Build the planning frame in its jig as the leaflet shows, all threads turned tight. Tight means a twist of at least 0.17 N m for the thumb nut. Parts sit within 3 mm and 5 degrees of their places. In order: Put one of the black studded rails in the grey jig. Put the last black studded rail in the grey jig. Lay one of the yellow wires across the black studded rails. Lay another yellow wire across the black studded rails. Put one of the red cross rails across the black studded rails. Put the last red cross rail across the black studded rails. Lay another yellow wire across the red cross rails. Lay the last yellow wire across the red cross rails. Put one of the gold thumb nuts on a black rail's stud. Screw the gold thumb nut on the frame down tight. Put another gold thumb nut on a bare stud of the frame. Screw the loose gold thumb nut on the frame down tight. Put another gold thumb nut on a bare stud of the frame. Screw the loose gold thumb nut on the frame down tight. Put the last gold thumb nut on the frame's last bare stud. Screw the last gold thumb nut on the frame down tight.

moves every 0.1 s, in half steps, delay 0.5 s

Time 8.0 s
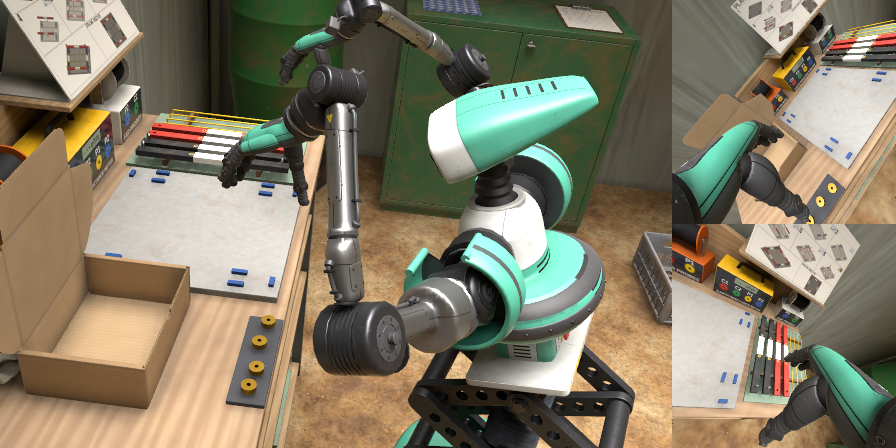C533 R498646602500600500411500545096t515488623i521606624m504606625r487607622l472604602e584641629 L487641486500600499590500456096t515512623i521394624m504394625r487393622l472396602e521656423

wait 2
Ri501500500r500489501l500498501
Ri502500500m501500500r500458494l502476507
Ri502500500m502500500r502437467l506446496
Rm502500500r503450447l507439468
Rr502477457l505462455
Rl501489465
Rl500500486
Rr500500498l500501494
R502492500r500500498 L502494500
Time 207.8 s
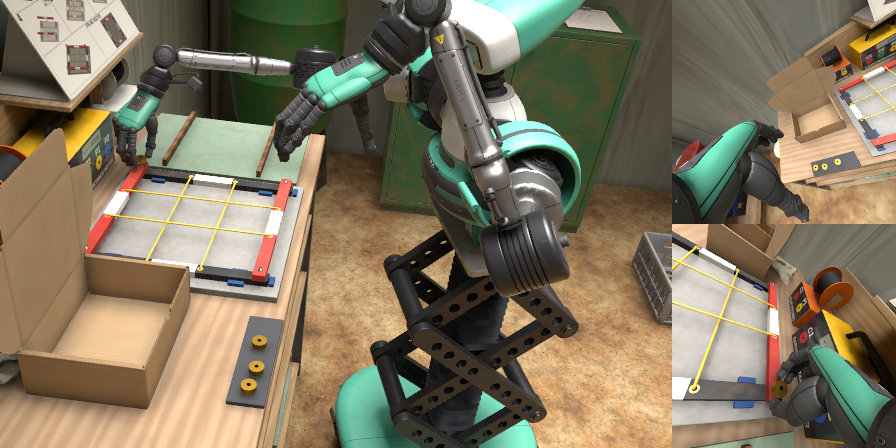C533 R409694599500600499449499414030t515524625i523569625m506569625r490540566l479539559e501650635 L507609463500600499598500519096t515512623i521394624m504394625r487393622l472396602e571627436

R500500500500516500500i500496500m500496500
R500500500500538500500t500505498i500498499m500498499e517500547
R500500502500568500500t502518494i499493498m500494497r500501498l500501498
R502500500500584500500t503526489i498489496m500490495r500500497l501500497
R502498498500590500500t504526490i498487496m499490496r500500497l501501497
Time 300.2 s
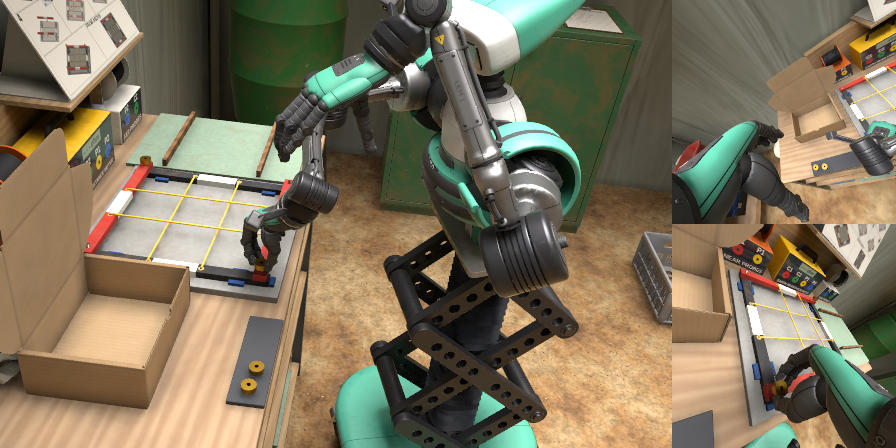C533 R484694511500600500434500575016t514532624i524563625m506563625r490543556l478541551e507642577 L507609463500600499598500519096t515512623i521394624m504394625r487393622l472396602e571627436

R500500500500488500500i500502500m500502500
R500500500500480500500t500498500i500502500m500502500
R500500500500466500500t500498500i500502500m500502500
R500500500500436500500t500496500i500504500m500504500e476480552
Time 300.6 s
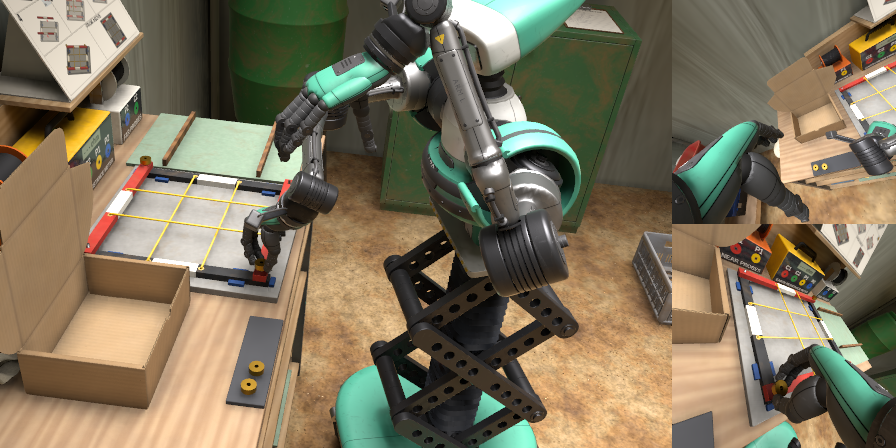C533 R484694511499600500433500575017t514531624i524563625m506563625r490543556l478541551e507642577 L507609463500600499598500519096t515512623i521394624m504394625r487393622l472396602e571627436

R498500502500410500500i500503500
R500498504500400498500t500497500r500500503l500500502
R500498504500398498500t501498500r500499503l500499503e473506592
R500500502500396500500r500498507l501498506
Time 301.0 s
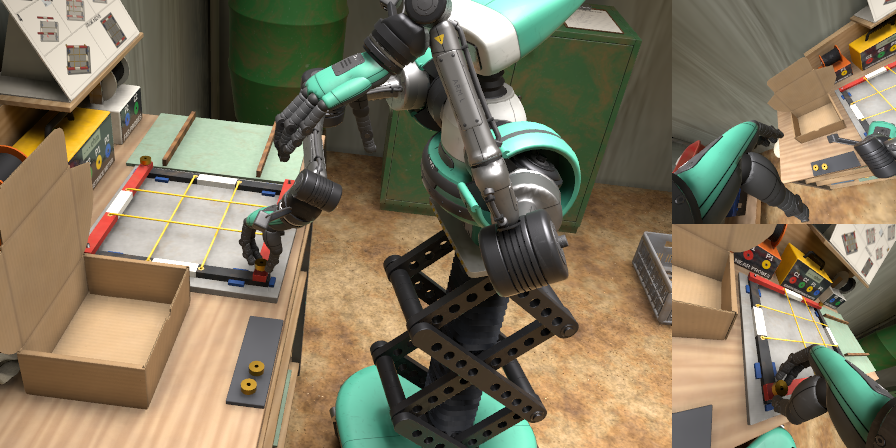C533 R484694511499600500425500566021t514529624i524565625m506566625r490543556l478541551e506642579 L507609463500600499598500519096t515512623i521394624m504394625r487393622l472396602e571627436

R500500502500396500500r500499504
R500498502500398500500r500499503l500500503e492504587
R500500502498398498500r500500502l500500502
R498500500498402498500
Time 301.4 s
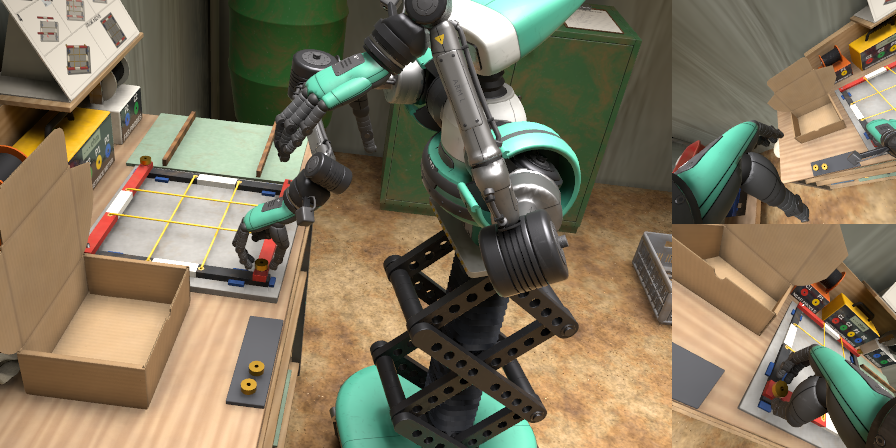C533 R483694511500600500400500506028t514525624i524569625m506569625r490542557l478541552e500638593 L507609463500600499598500519096t515512623i521394624m504394625r487393622l472396602e571627436

R496498500498408498500r500500502
R496498500498412498500r500500502l500500501
R498500500498414498500
R496500500500412498500r500500502
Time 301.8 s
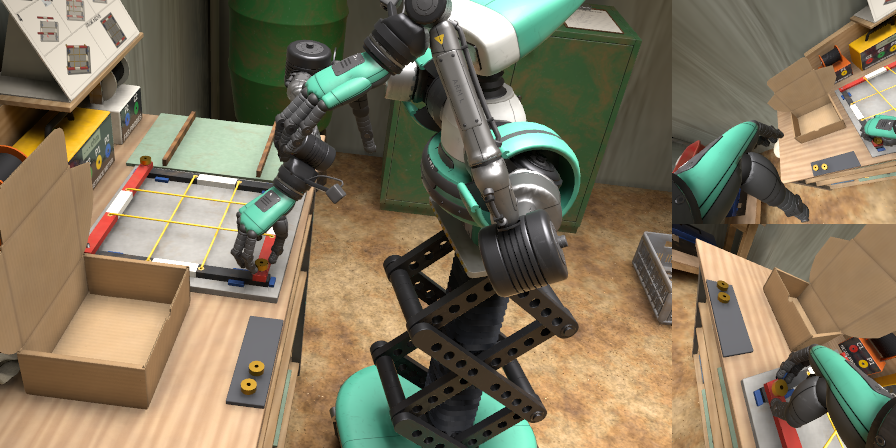C533 R484694512499600501425500434029t515525624i524569625m506569625r490541562l478540557e497640612 L507609463500600499598500519096t515512623i521394624m504394625r487393622l472396602e571627436

R498500498500406500500e500528452
R500500498500402500500
R500498498500400500500e508506413
R500500498500396500500
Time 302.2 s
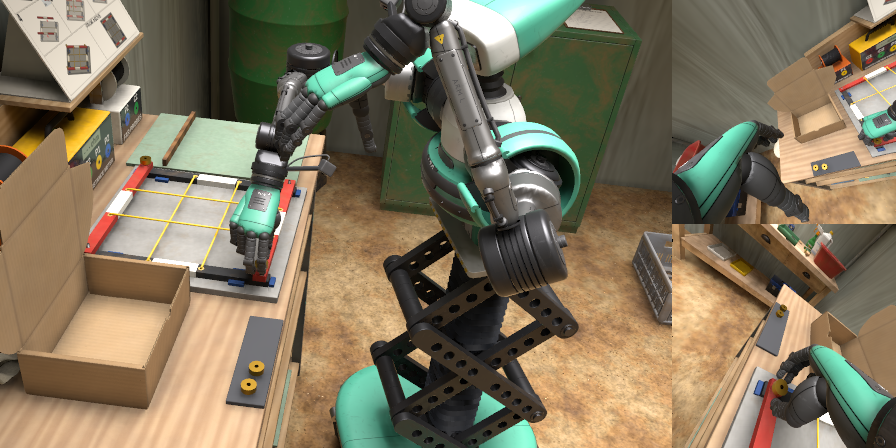C533 R483694512499600500484500401029t515524624i524569625m506569625r490541565l478539559e497644620 L507609463500600499598500519096t515512623i521394624m504394625r487393622l472396602e571627436

R500498498498396500500e523482380
R502500498500408500500
R500498500500448500500
hold
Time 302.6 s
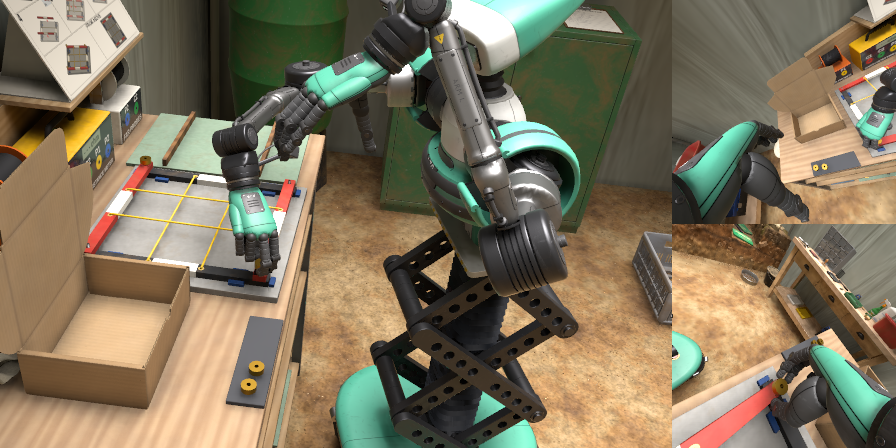C533 R483694512500600500552501414029t515524624i524569625m506569625r490541566l478540559e497650611 L507609463500600499598500519096t515512623i521394624m504394625r487393622l472396602e571627436

R498500502502498502500
hold
hold
R500500500500502502500t500503500i500498500m500496500
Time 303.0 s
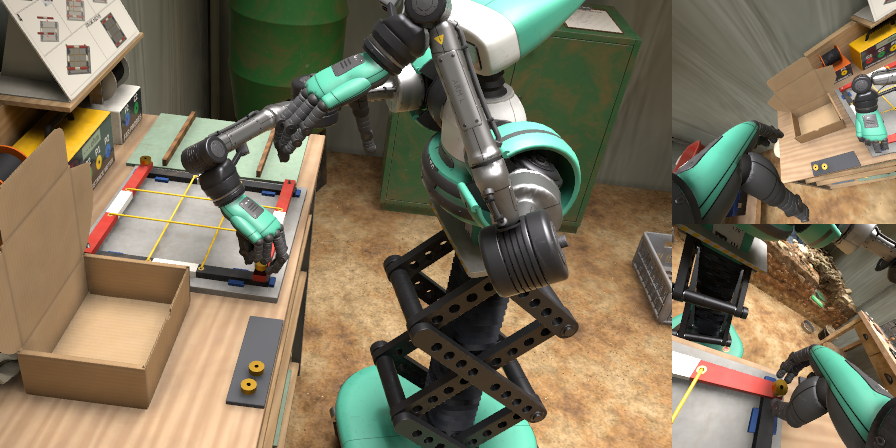C533 R483694511501600499595499467029t515524624i524569625m506569625r490541566l478540559e502648587 L507609463500600499598500519096t515512623i521394624m504394625r487393622l472396602e571627436

R498500502500504502500t500504500i500497500m500495500
R498500502500510500500m500495500
R500500500500522500500t500503500i500497500m500496500
R500500502500556500500t500503501i500501501m500501500e473504574
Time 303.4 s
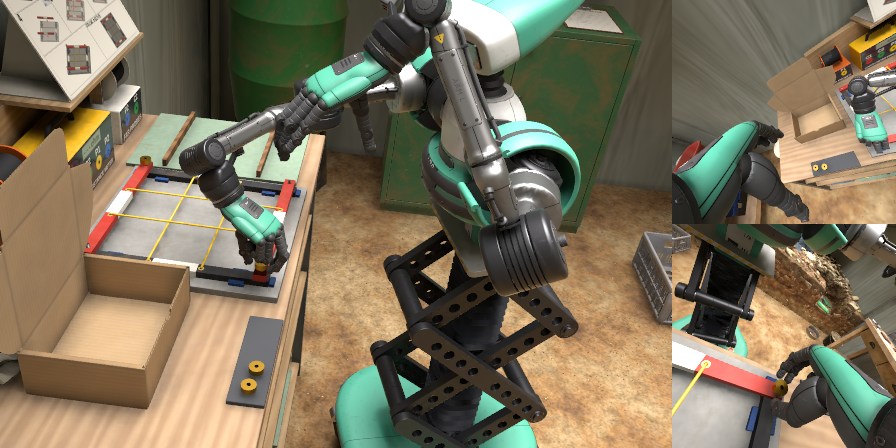C533 R483694512500600499595500470029t515524624i524569625m506569625r490541566l478540559e504647584 L507609464500600499598500519096t515512623i521394624m504394625r487393622l472396602e571627436

R500500502500588500500m500501500
R500498504498604500500t501508498i499496499m500494498r500500499
R500498504498606500500t502523491i498486496m499484494r500500497l501500498e486484607
R502498502498600500500t503530487i497482494m499482493
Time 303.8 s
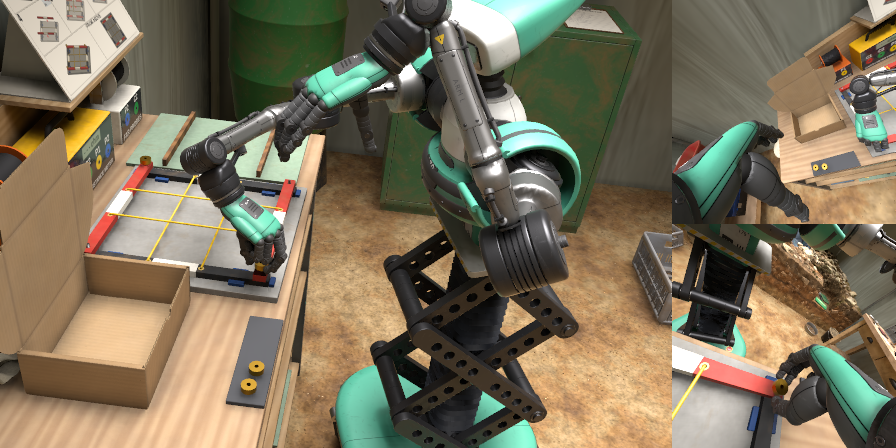C533 R483694511500600500593500464022t515528624i524566625m506565625r490541566l478540559e503647586 L507609463500600499598500519096t515512623i521394624m504394625r487393622l472396602e571627436

R504498500498592500500t503525489i498485495m500486494r500500497l501500497
R504496500498588500500t503522491i498486496m500489496r500500497
R502496500498584500500t503519493i498489497m500491497l500500498
R504498500498582500500t503515495i498491498m499492497r500500497l500500498e502470502
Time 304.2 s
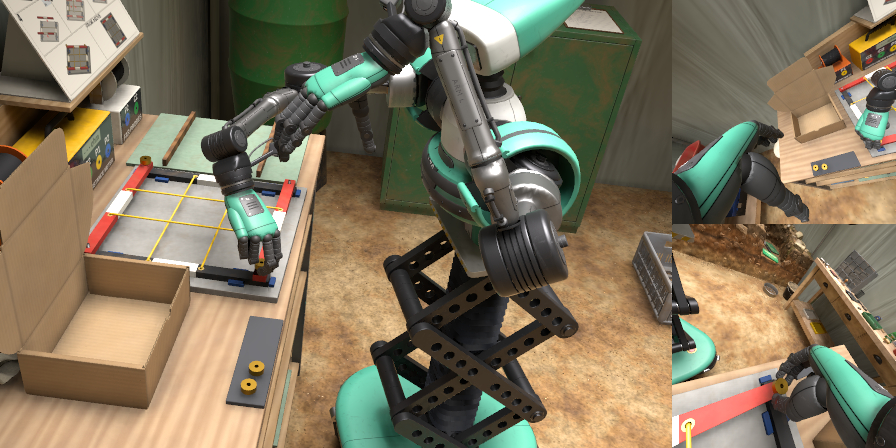C533 R483694512499600501553501415017t515533624i524566625m506563625r490541566l478539559e498648605 L507609463500600499598500519096t515512623i521394624m504394625r487393622l472396602e571627436

R504498498500590500500t503512496i498493498m500494497l500500498e499506486
R502498498500598500500t502508498i499495499m500496499r500500497l500501498
R502498496500604500500t502506499i499496499m500497499l500501498
R502498496500606500500r499501497l500501498
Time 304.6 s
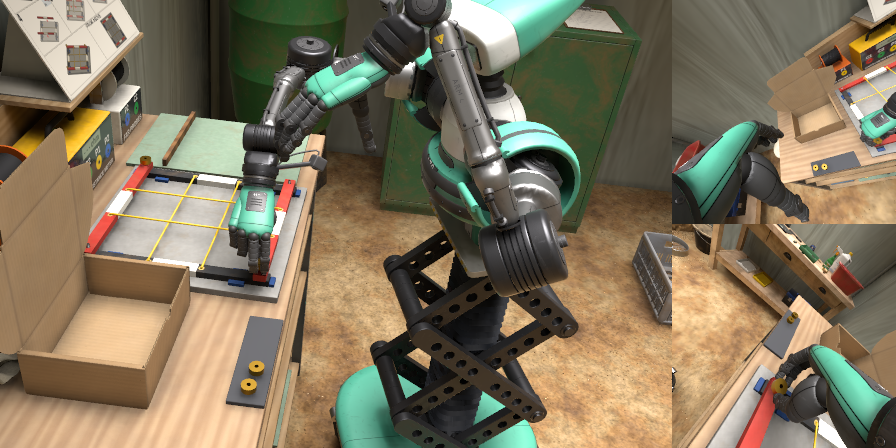C533 R483695512499600500488500401014t514533624i524564625m506561625r490540562l479540556e497640619 L507609463500600499598500519096t515512623i521394624m504394625r487393622l472396602e571627436

R502498496500608502500t502506498i500497499e509492407
R502498498502608502500t503506498i500498499m500498499l500501499
R500498498502608500500t503505498r500502500
R500498496502608500500t504509498m500497499l500500501e529518404
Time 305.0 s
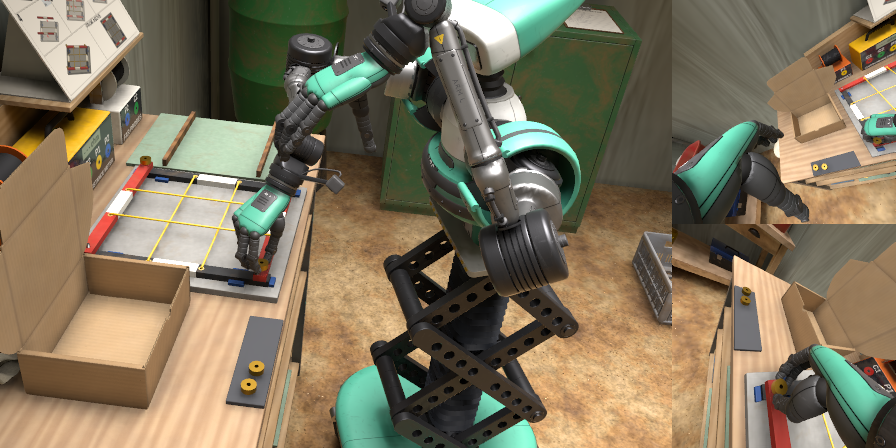C533 R483695512500600500428500431016t514532624i524564626m506561625r491540559l479540553e497638617 L507609463500600499598500519096t515512623i521394624m504394625r487393622l472396602e571627436

R502500498502608500500t504514496i499496499m500496498e537512405
R502498498502602500500t505520494i499494498m500494497l501500500
R500498498502566498500m500493497r500500499l500500499
R500500500502526498500i499493498
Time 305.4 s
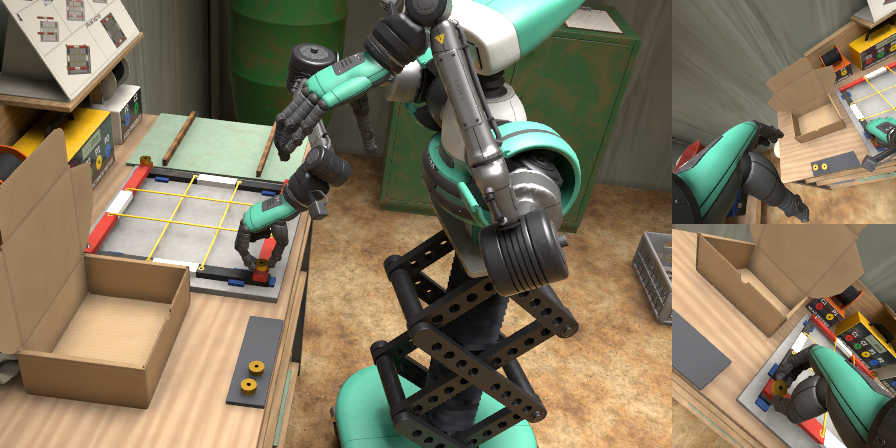C533 R483694512499600499400499503017t514530624i524563625m506561625r490541557l478541552e499637599 L507609463500600499598500519096t515512623i521394624m504394625r487393622l472396602e571627436

Rt505516495
Rt505515495i499494498
R500500500500500500500t505514496i499494499m500494498
Rl501501500
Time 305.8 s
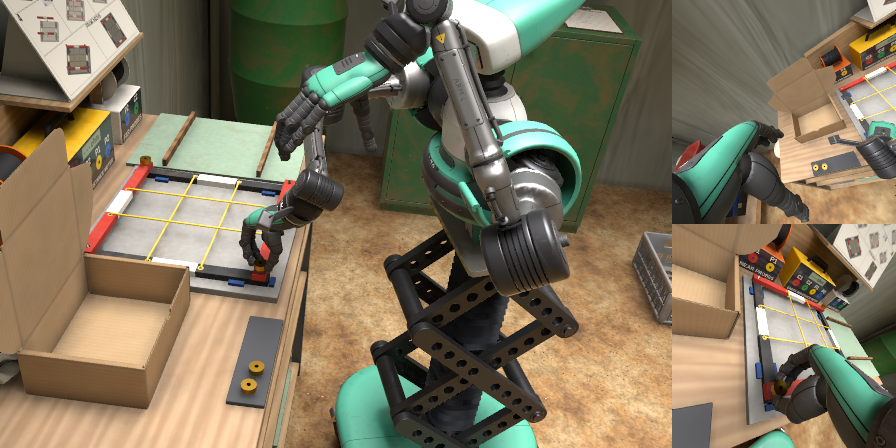C533 R484694511499600500428500570015t514532624i523564625m506561625r490543557l478541552e506641580 L508609463500600499598500519096t515512623i521394624m504394625r487393622l472396602e571627436

hold
hold
R498500500t504513496i499495498
R498500500500498498500t502506498i500498499m500498499
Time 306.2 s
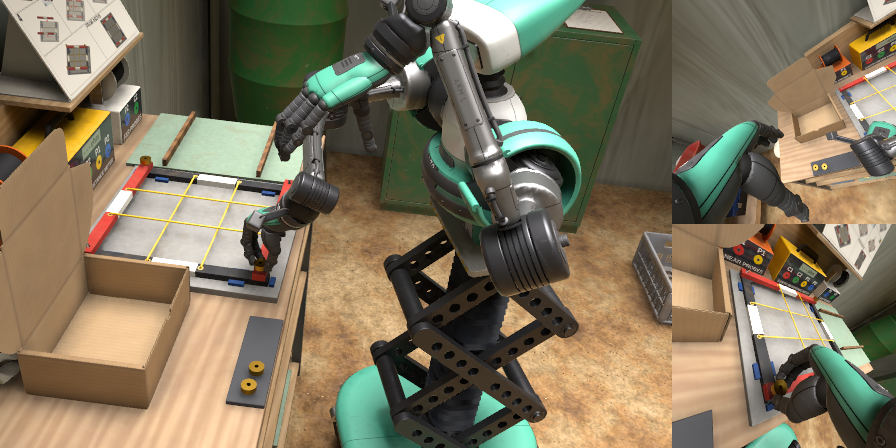C533 R484694511499600500432499574015t514531624i523563625m506560625r490543556l478541551e507642577 L507609463500600499598500519096t515512623i521394624m504394625r487393622l472396602e571627436

R498500500500494498500t500499500i500501500m500501500
R498500500502490498500
R498500500502478498500t500499500i500502500m500502500
R500498500500462498500t501499500i500503500m500502500
R502498502500434498500t501497500i500504500m500504500
R502498504500406498500t501496500i500504500m500508500r500499502l500498502e468476579
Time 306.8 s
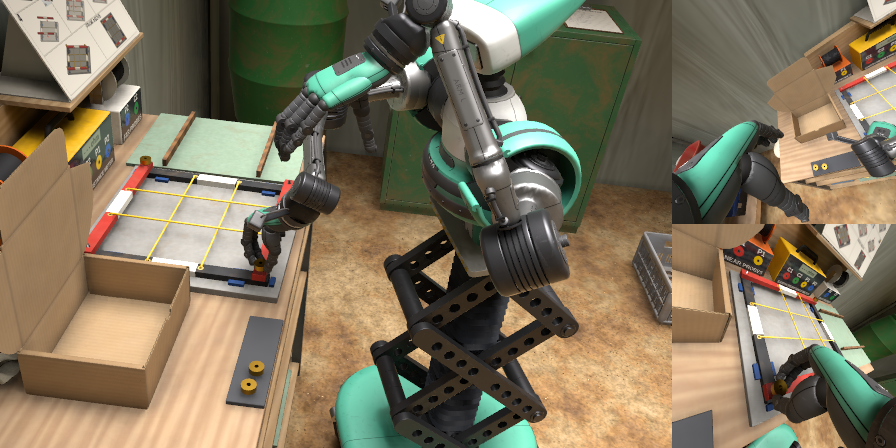C533 R484694511498600499432499573016t515531624i523564625m506560625r490543556l478542551e507642578 L507609463500600499598500519096t515512623i521394624m504394625r487393622l472396602e571627436

R500498504500392500500i500502500m500508500r500498506l500499503
R500500504500390500500m500504500r500499505l501498505e475482598
R500500502500390500500m499500500l500499503
R500498502500390498500m500498500r500500502
